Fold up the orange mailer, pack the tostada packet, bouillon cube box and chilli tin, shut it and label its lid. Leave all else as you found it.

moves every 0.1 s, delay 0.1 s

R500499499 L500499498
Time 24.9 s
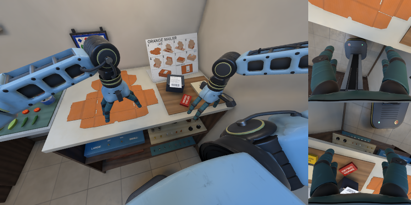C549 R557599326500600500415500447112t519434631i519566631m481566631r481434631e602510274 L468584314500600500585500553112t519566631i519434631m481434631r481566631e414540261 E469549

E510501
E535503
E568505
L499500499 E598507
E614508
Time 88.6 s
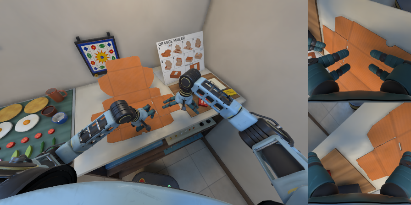C552 R537627338500600500402500519112t519407614i519594613m481593614r481407614e587584280 L490629321536587535437550441040t519528612i519472613m481471613r481528613e410608263 E508552

Rt500523513i500476514m500477514r500523514
Ri500483509m500483509
hold
Rm500496502r500504502
hold
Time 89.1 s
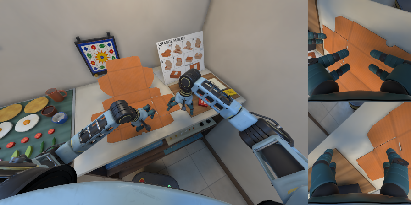C552 R537627338500600500402500519112t519433630i519568630m481568630r481432630e587584280 L490629321536587535437550441040t519528612i519472613m481471613r481528613e410608263 E508552

B500500501
B501498509
B502495522
L500500499 B503491536
B504489548
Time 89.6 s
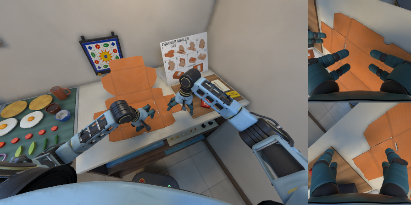C552 R537627338500600500402500519112t519434631i519566631m481566631r481434631e588584279 L490629321536587535437550441040t519528612i519472613m481471613r481528613e411608265 E508552

B505487558
B505485565
B506483571
B507483573
B506483572
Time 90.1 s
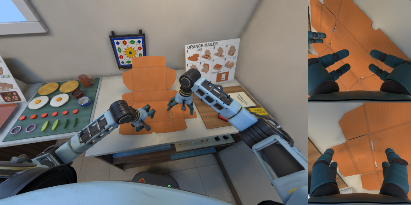C552 R537627338500600500402500519112t519434631i519566631m481566631r481434631e588584278 L490629321536587535437550441040t519528612i519472613m481471613r481528613e410608266 E508552

B506484569
B506486564
B505488555
B503490544
B502492532
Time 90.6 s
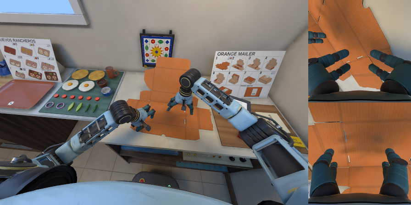C552 R537627338500600500402500519112t519434631i519566631m481566631r481434631e587584280 L490629321536587535437550441040t519528612i519472613m481471613r481528613e410608263 E508552

B502495519
hold
hold
hold
hold
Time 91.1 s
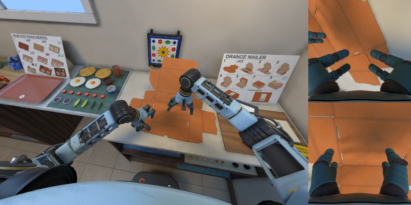C552 R537627338500600500402500519112t519434631i519566631m481566631r481434631e587584280 L490629321536587535437550441040t519528612i519472613m481471613r481528613e410608263 E508552

hold
hold
R500506499500502500500t500503500i500495500m500496500r500504500 L504502493501499498500
R499513499500504500500t500506500i500494500m500495500r500505500 L507505485503497495500
R499519498t500506500i500494500 L513511473505494491500
R499522498t500505500i500496500m500496500r500504500 L517514465506492489500
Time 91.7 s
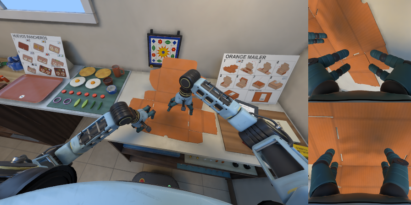C552 R537629338500600500402500521110t519437631i519563631m481563631r481437631e587584280 L491629319537586536439552440040t519528612i519472613m481471613r481528613e410608261 E508552

R500522498t500503501i500496501m500497501r500503501 L517516465506493489500
R500521499t500509502i500487503m500487503r500513503 L514516471505495491500
R500519499t500503501i500496501m500497501r500503501 L509514482503497494500
R500517499500500499500t500507501i500490502m500491502r500509502 L504511490
R500515499500500498500t500496499i500506498m500504498r500496498
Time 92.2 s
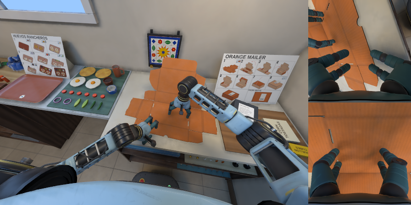C552 R537637338500600500403500522090t519446632i519552633m481554633r481446633e586587279 L497635309544577545451563440040t519528612i519472613m481471613r481528613e408610247 E508552

R500513499500500497500 L500503498
R500514499i500508498m500506498
R499515499i500508498m500505498
R498515500i500508498
Ri500509499m500504499
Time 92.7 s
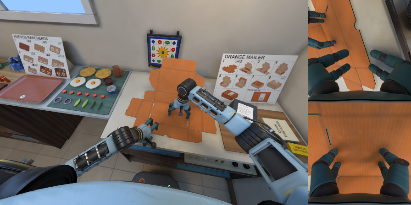C552 R537640339500600500403500522095t519443631i519554631m481556632r481443632e585588280 L497637308545577546452564440040t519528612i519472613m481471613r481528613e407610247 E508552

Rt500499500i500510499m500503499
R499514499i500511499
Ri500512499
Ri500513499m500501500
Ri500514499m500498501
Ri500515498
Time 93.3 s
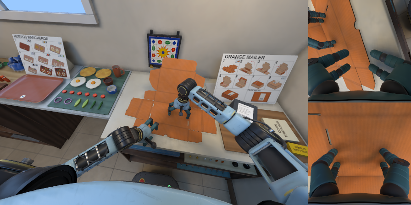C552 R537640339500600500403500522095t519442631i519553631m481561630r481442631e585588280 L497637308545577546452564440040t519528612i519472613m481471613r481528613e407610247 E508552

Ri500516498 L499501503
Ri500516497 L499501504
hold
Ri500507498
Rt500505501i500493503m500494502r500507502
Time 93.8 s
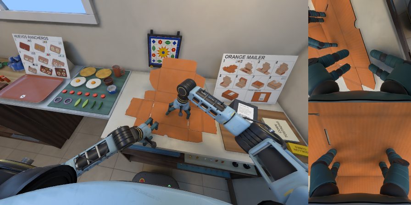C552 R537640339501600501403500522112t519440631i519568630m481558631r481441631e585588280 L497637309545577546452564440040t519528612i519472613m481471613r481528613e408610247 E508552

Rt500509502i500484505m500489503r500512503
Rt500511502i500479505m500484503r500517502
Rr500516502
Rt500509502i500485504m500487503r500513502 L500502502
R502515499t500505501i500488502m500491502r500507501 L500507503
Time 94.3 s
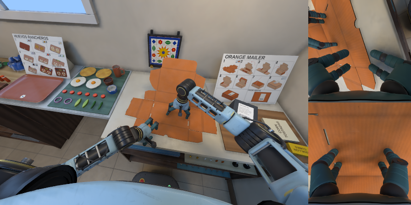C552 R537640339501600501403501522102t519444631i519562631m481555631r481446632e585588280 L498637309545577546452564440040t519528612i519472613m481471613r481528613e408610247 E508552

Rt500503501i500491502m500495502r500503501 L501511503500500500500
Rt500502500i500493501m500497501r500501500 L501511503
R503515499498499497500t500501500i500495501m500498501r500500501 L501507504
Rt500500501i500496501m500499501r500499500 L501504506
R503515498497498497500m500500501 L502503509
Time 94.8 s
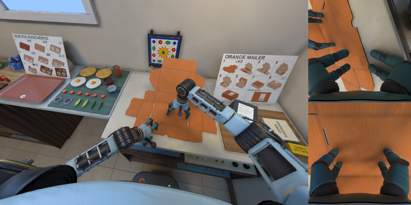C552 R537640339501600501402501522101t519444631i519562631m481556631r481447632e585588280 L498640310545576546452564440040t519528612i519472613m481471613r481527612e408610247 E508552

R502515498497498498500t500499500i500496501r500498500 L503502510r500502501
Rr500498500 L503501509r500502502
R502515498498497498500i500497501m500500501 L503498509
Rr500498500 L503497509r500502502
L503496509
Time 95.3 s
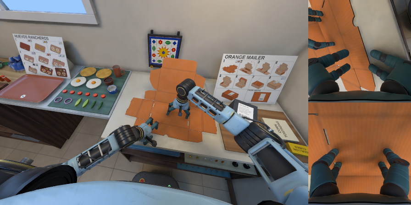C552 R537640340501600501402501522101t519444631i519562631m481556631r481445632e585588281 L498640311544577546452563439040t519528612i519472613m481471613r481529613e409610249 E508552

Rm500501501 L503495508
L502495508
L502495507r500497498
L501496504r500496497
L501499501r500495496
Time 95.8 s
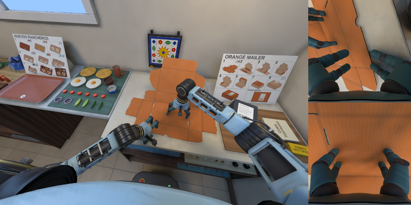C552 R537640339501600502402501522101t519445631i519562631m481556631r481444632e585588281 L498638311544577545453563439040t519528612i519472613m481471613r481532616e409610249 E508552

L500503498r500494495
R502515497 L500506496
Rt499498500 L500509497r500496496
L501510499r500499499
L501507503501500499500r500501501
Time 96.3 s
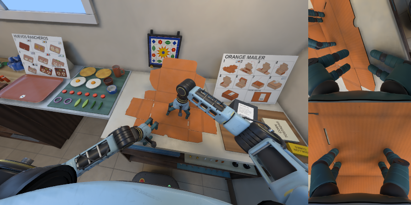C552 R537640339501600501402501521101t519445631i519562631m481556631r481444632e585588280 L497639310545577546452564440040t519528612i519472613m481471613r481527611e408610247 E508552

L502504506r500502502
L502501508501500499500
R502515497498497497500 L502501509r500502502
L502499509503500500500r500502502
R502515498497496498500 L502497509504500499500r500502502
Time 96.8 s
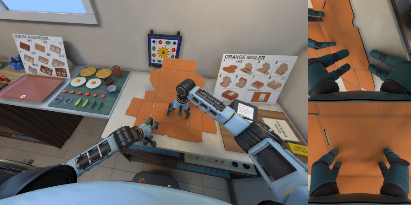C552 R537640339501600502402501521101t519445631i519562631m481557631r481444632e585588281 L498640311545576547453565440040t519528612i519472613m481471613r481527612e408610248 E508552

R502515498497496498500 L502496508505501498500r500502502
L502495507505501497500
L502494507506501497500
R502515498498496498500 L502493507507501498500r500498499
L503492507508501499500r500497497
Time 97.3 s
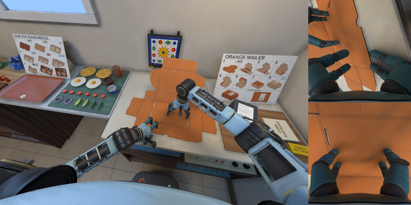C552 R537640339501600501402501520101t519444631i519562631m481557631r481444632e585588281 L498638311547572551455569443040t519528612i519472613m481471613r481532616e408610246 E508552

L503492507508501501500r500495496
R502515497498496497500 L504493507509501503500
L504494507509502504500r500495496
Lr500495496
Lr500495496
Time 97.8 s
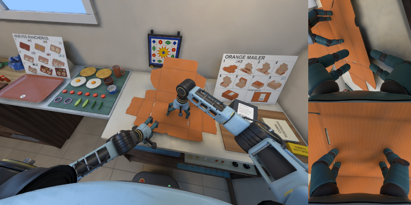C552 R537640339501600501402501519102t519444631i519562631m481558631r481443632e585588281 L498635312545568558453573450040t519528612i519472613m481471613r481530614e408610244 E508552

L504499507r500495496
R503515498
hold
hold
L504500506
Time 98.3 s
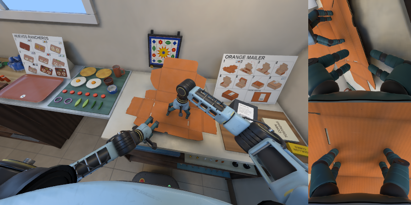C552 R537640339501600501402501519102t519444631i519562631m481558631r481443632e586588281 L498635312544567559452574452040t519528612i519472613m481471613r481527611e408610244 E508552

Le499499505
Lr500499500e494496513
Le490493520
L505502506503498504500
L507504508507492513500r500499500
